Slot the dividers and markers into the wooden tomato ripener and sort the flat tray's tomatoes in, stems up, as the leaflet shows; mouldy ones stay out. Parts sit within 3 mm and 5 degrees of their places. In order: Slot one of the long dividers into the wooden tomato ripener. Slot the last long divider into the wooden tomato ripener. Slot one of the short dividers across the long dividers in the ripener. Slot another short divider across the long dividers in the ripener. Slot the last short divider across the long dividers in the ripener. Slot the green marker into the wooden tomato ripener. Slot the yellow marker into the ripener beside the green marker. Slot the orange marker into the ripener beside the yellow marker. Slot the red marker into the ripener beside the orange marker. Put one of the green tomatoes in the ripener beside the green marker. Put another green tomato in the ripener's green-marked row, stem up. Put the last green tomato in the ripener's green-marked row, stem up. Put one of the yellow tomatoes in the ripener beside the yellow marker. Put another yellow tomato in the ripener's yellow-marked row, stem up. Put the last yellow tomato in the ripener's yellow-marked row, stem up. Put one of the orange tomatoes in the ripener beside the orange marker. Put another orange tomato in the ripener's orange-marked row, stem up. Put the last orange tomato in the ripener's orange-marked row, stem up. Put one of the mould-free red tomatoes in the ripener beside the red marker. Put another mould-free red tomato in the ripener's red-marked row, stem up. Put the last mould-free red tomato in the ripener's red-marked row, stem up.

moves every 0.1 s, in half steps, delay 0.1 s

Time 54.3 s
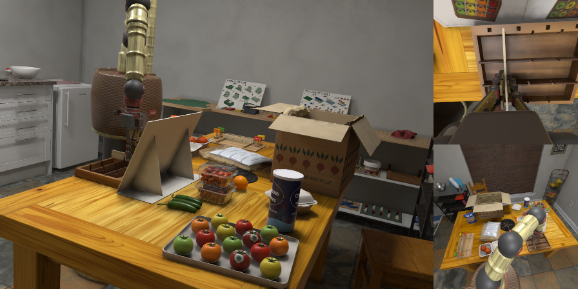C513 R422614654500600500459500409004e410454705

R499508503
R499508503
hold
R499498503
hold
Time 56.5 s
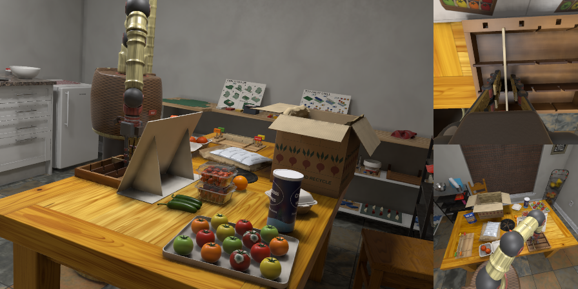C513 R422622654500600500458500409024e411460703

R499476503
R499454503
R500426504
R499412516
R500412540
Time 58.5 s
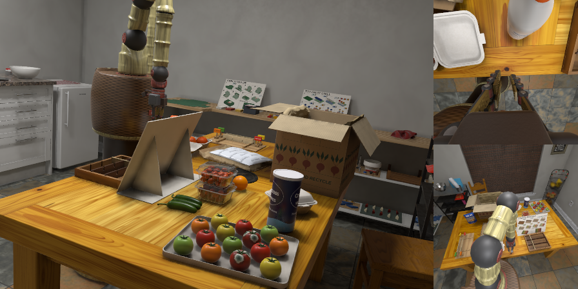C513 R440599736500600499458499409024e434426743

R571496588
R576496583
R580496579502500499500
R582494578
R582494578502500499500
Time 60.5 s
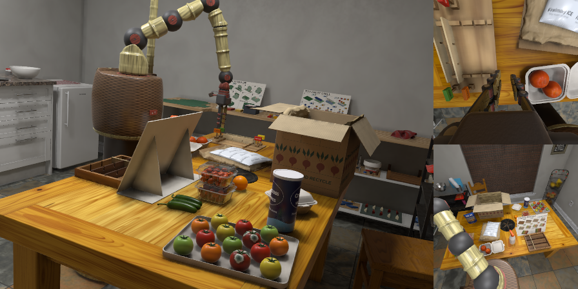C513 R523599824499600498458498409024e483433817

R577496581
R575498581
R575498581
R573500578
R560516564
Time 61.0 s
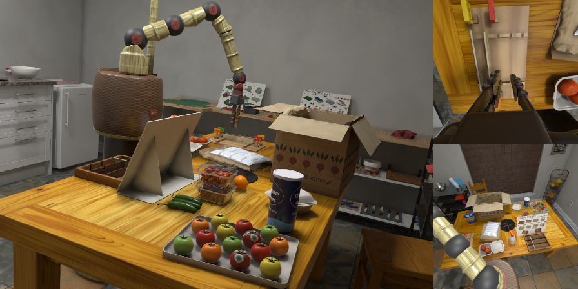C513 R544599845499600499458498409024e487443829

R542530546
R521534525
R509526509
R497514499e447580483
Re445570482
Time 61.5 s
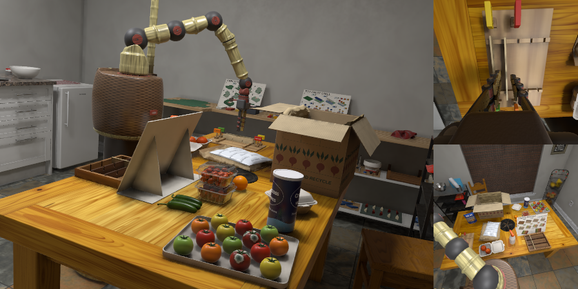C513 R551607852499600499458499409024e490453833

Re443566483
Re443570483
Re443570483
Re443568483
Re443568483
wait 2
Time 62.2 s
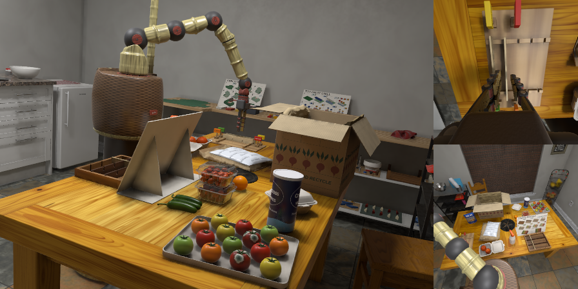C513 R551607852500600499458499409024e490453833

R491516500499502498500
R487534502
R487550502
R495552503502500499500
R496544500
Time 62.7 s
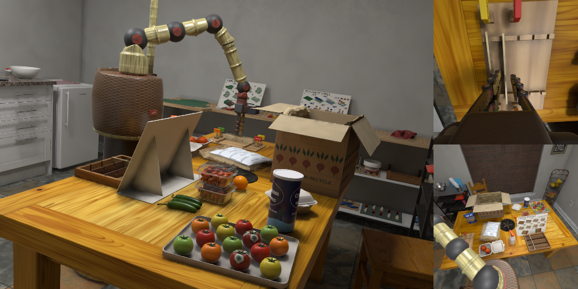C513 R549615853500600499457499409024e492461834

R495530498
R497510499
R496500500
hold
R497496499500500500476
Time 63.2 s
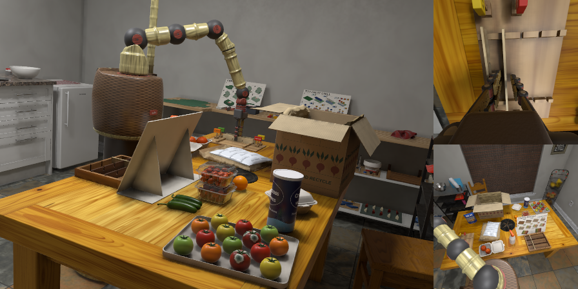C513 R549622853500600500457500409024e493464835

hold
hold
hold
hold
hold
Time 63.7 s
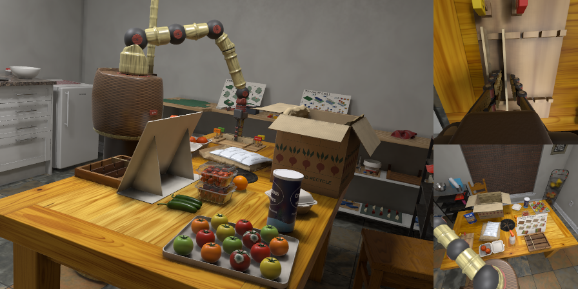C513 R549622853500600500457500410013e493464835

hold
hold
hold
hold
hold
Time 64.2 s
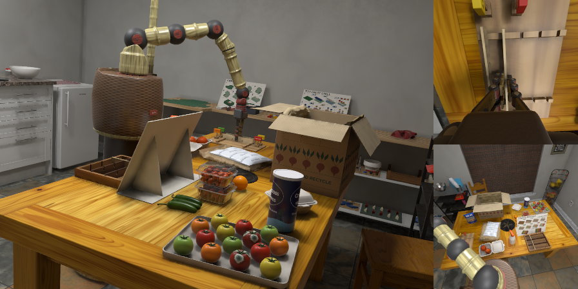C513 R549622853500600500457500410004e493464835

hold
hold
hold
R495494498
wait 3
R496476497
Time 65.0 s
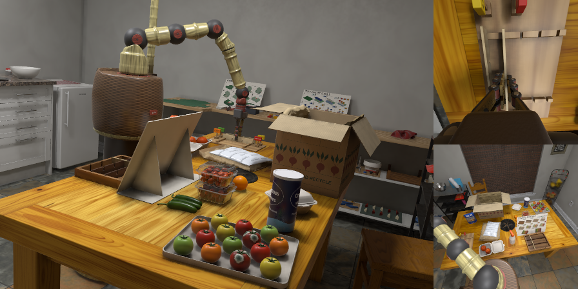C513 R549621853500600500458500409004e493464834

R496452497
R497422499
R494404496
R489396486
R478404468
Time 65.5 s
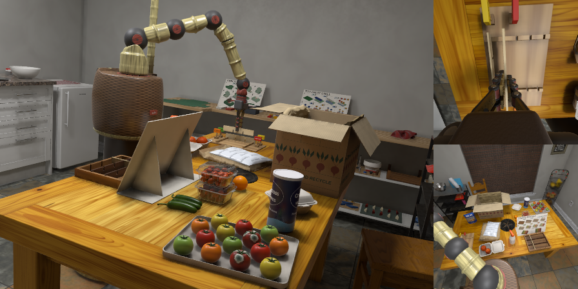C513 R548602851501600500457500409004e488447832

R463422442
R450440420
R442452408
R441454406
R439456407
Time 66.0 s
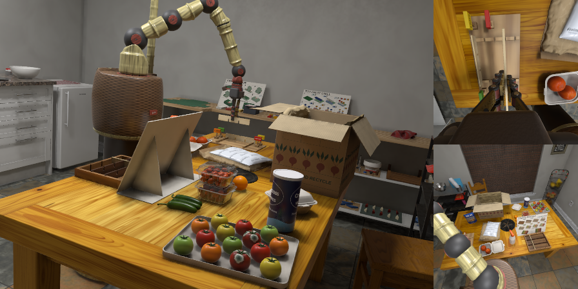C513 R535587831501600500458501409004e480428819

R438456408
R439458407
R442456408
R441458406
R439456407
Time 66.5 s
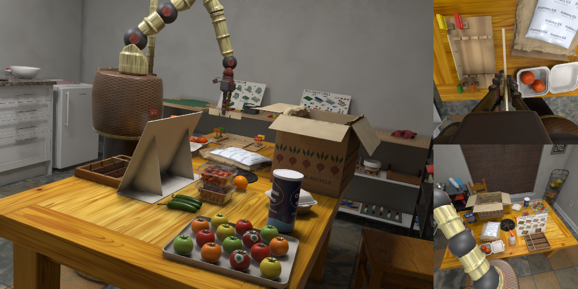C513 R520576807501600500458500409004e470414804

R439458407
R439458407
R439462405
R440464404
R440468404
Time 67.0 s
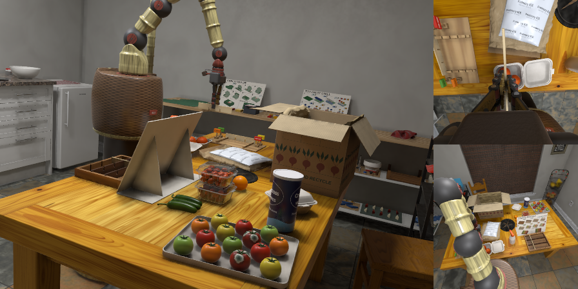C513 R504566782501600500458501409004e457403789

R439470403
R437474402
R437478402
R437482402
R437484402
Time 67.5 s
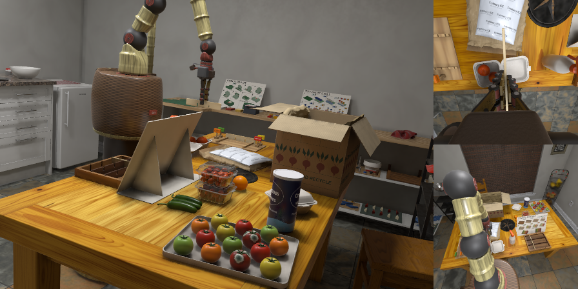C513 R488560756501600500457501410004e444397775

R439488401
R438490399498500501500
R438492399
R438496399
R438498399
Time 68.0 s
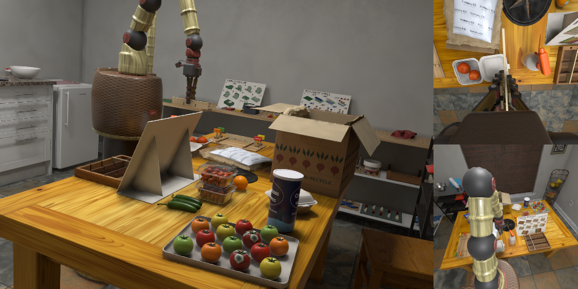C513 R472558730501600500458501409004e434397762

R436498400
R438498399
R438498399
R438498399
R438498399
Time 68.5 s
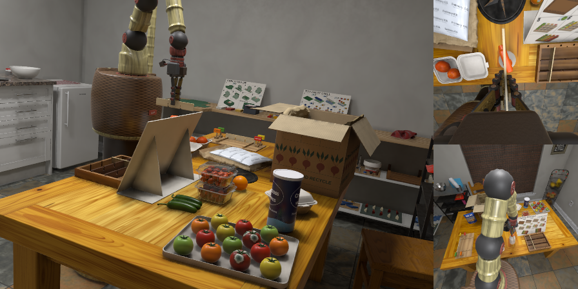C513 R456559704501600500457501409004e424399748

R439502401
R439506401
R439514403
R439520403
R440530404
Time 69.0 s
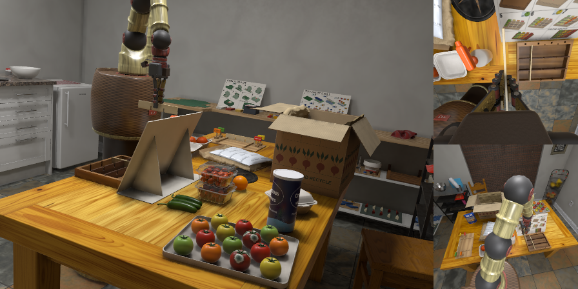C513 R439562677501600500457501410004e416406733

R442538408498500501500
R445548413
R446556417
R451564422
R453572425
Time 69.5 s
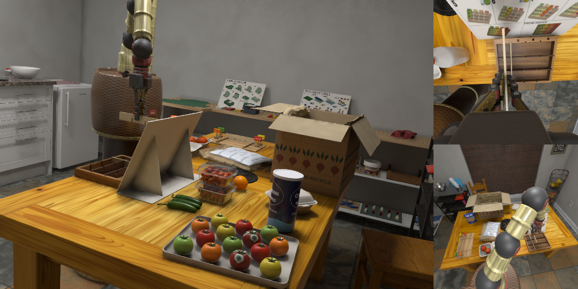C513 R425575654501600501457501410004e409422715

R456582432
R462588441
R472588456
R480584468
R487580482
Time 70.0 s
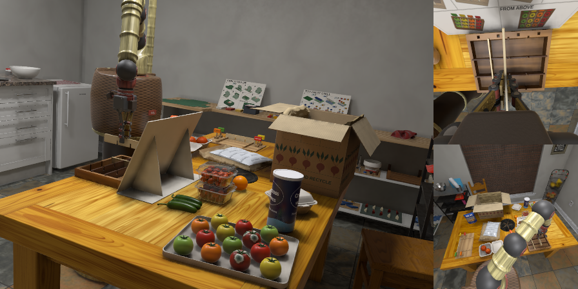C513 R416598640500600501457501410004e405444701

R493572490498498501500
R497554495
R499534498
R499516503
hold
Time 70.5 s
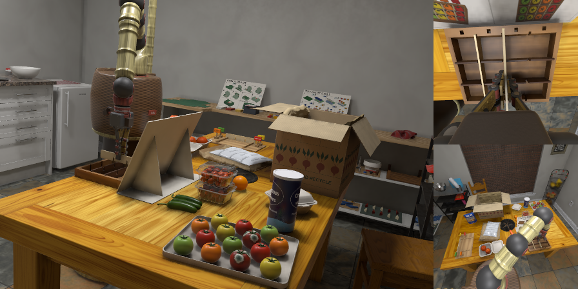C513 R415611638500600500458500409004e405455696

hold
hold
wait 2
R502496504
R503496505
hold
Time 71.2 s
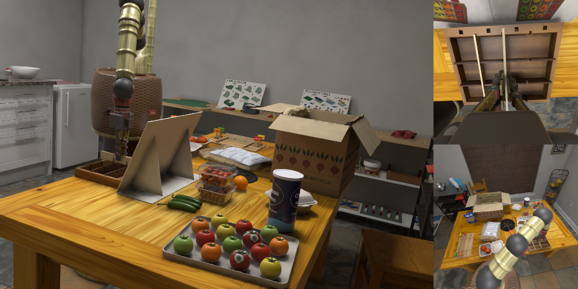C513 R415612638500600500458500409004e406455696

hold
hold
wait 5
R499502503
R500506504
R500508504
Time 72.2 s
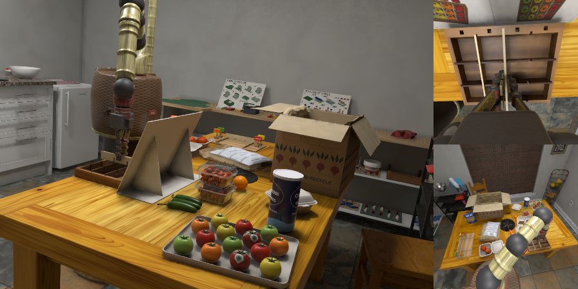C513 R415612638500600500458500409004e406456696

R499506503
R499506503
R499506503
R499508503
R500508504
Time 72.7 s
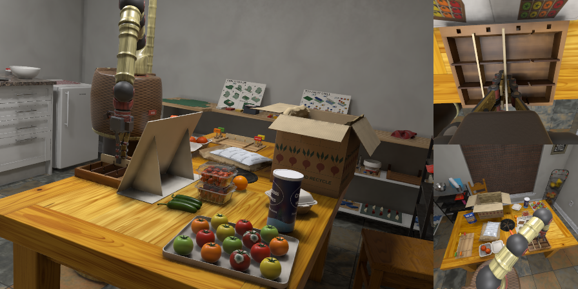C513 R415615639500600500458500409004e406458695

R499506503
R501500502
hold
hold
hold
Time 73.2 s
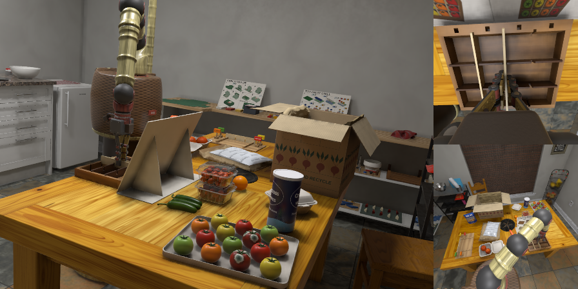C513 R415617639500600500458500409004e406459695

hold
R499504503
R499512503
R499518503
R499516503
R499512503
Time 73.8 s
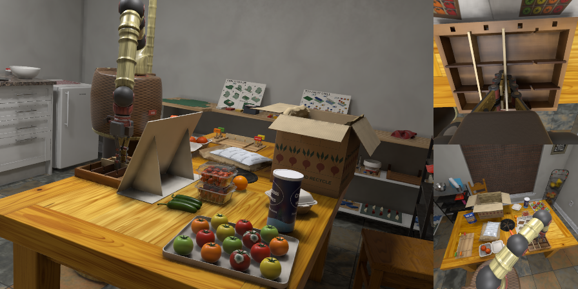C513 R415621639500600500458500409004e406462694

R499506503500500500518
R499500503
hold
hold
hold
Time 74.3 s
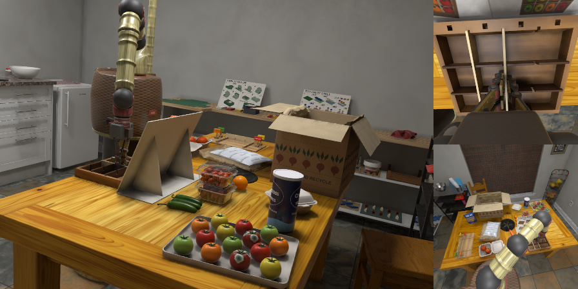C513 R415622639500600501458500409009e406464694

hold
hold
hold
hold
hold
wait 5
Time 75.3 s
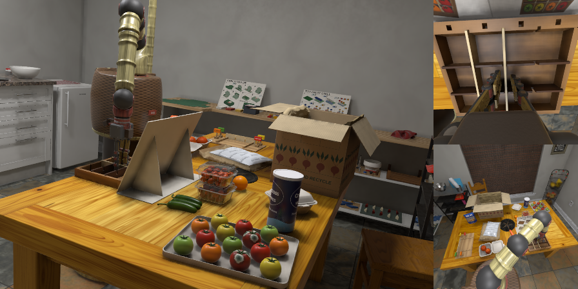C513 R415622639500600500458500409024e406464694

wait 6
R499478503
R499454503
R500424504
R498408514
R498410532
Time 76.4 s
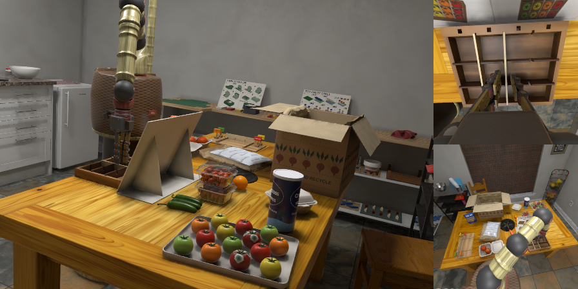C513 R415609639500600500458500409024e405452698

R494428556500500500500
R495460585
R495482605
R500496615
R507496615
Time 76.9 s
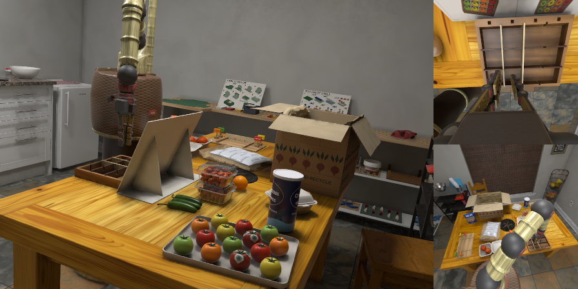C513 R415599661500600499458499409024e406435707

R514496616
R519496617
R526496614
R530498612
R535498610
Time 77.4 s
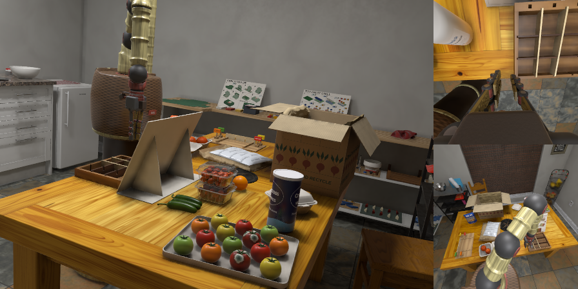C513 R421599691500600499458499409024e414428715

R538496610
R543496608
R547496606
R551498604
R552498603
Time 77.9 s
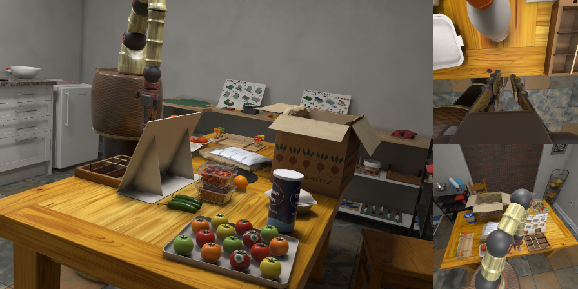C513 R433599719500600499458499409024e430426725

R556498602
R559496598
R562496596
R566496595
R567498592
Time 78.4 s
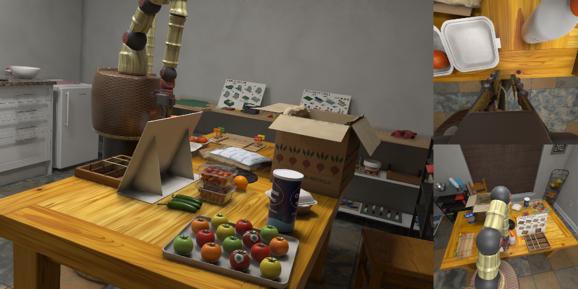C513 R449599745499600499458499409024e451426744

R569498591
R571498588501500497500
R573498587
R574498584
R576498583502500499500
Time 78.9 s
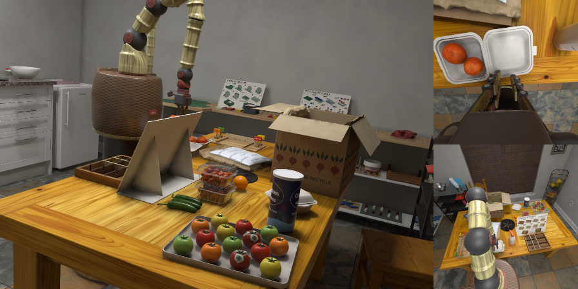C513 R469599769500600499458499409024e467426770

R580498581
R580498581
R581496581
R584494582
R586492581
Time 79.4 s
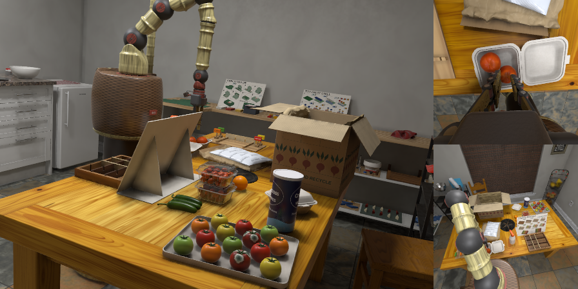C513 R489600791500600500458500409024e477427792

R586492581
R584494582
R579496584
R577498585
R579498584
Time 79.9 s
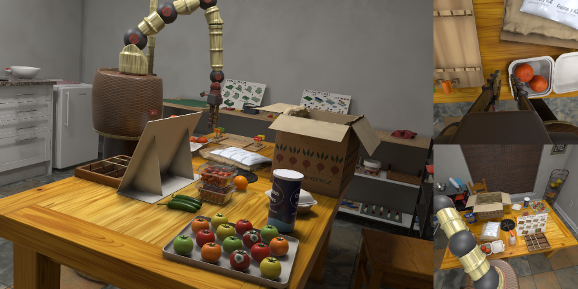C513 R511599813500600499458499409024e480430811

R578498582
R578496582
R576496583
R576496583
R576496583
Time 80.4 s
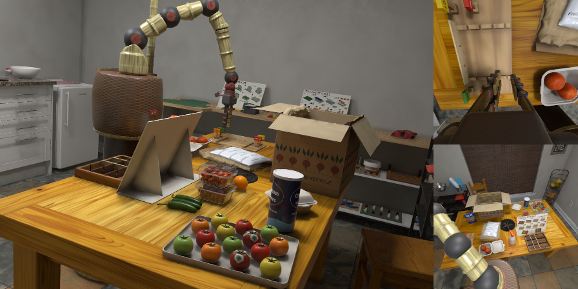C513 R532599836499600499458499409024e483437824

R575496581501500497500
R575496581
R573500578
R562516568
R545530552
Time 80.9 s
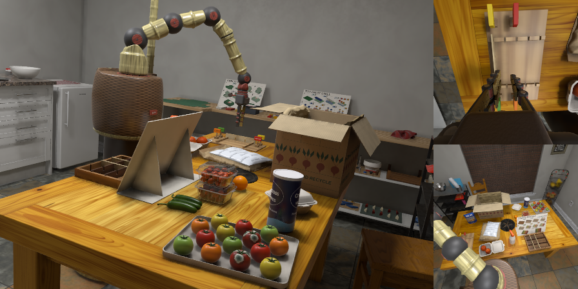C513 R552601857500600499458499409024e487451835

R525534528
R509524509
R497512499
Re492536497
Re490534498
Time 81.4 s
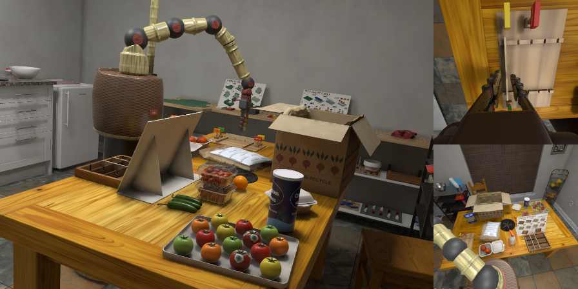C513 R556607861500600499458499409024e489458837

Re490534498
hold
Re490534498
Re490534498
Re490534498
Re490534498
R495496498
R494496496
hold
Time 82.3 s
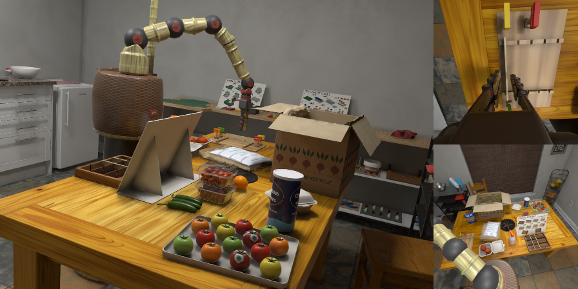C513 R555607861500600500458500409024e489458837

hold
hold
R494514501
R489534501
R489550501
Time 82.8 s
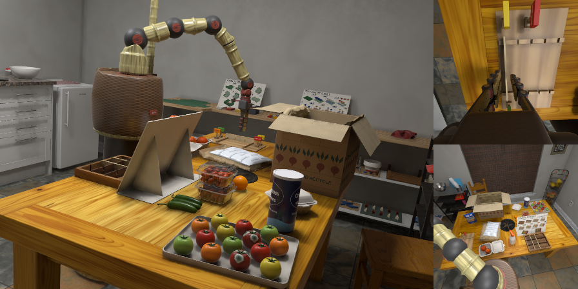C513 R554611860500600499458500409024e490460837

R494550501500502500500
R496542500
R496530500
R497512499
hold
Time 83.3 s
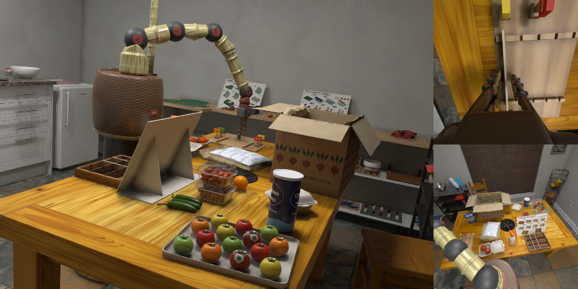C513 R554621861500600499457499410024e492469838

hold
R497496499500500500476
hold
hold
hold
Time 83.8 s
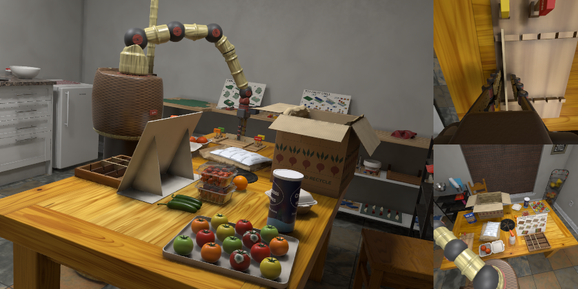C513 R554621861500600499457499410021e492469838

hold
hold
hold
hold
hold
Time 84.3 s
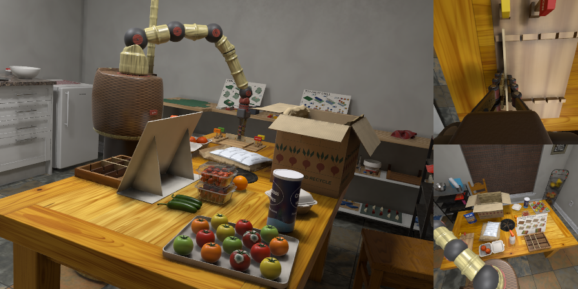C513 R554621861500600499457499410004e492469838

hold
hold
hold
R497474499
R497452499
R497424499
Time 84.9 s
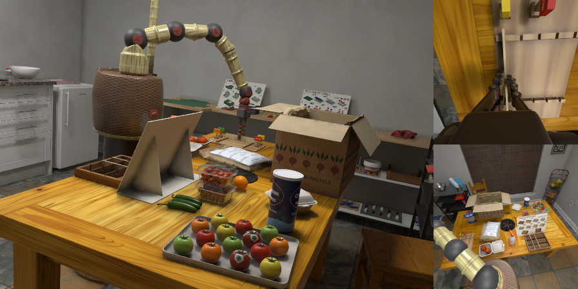C513 R554618861500600500457500410004e491465838

R494408496
R489400486
R478408468
R463430442
R452450419
